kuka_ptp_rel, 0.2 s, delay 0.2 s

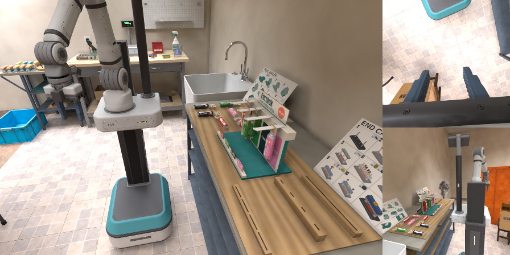R joints 20 1 130 0 49 -3, 386 -118 1137, 0 0 -100, 29 96 0, 54. Torso joints 606. Base. Camera 1144 189 1491, -85 16 -51, 19 98 -1

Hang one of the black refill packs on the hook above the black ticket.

PTP_REL {A1 0.01, A2 -0.07, A3 0.06, A4 0.00, A5 0.00, A6 -0.01}
SET_base({forward -32.8, left 0.0, turn_left 0.00})
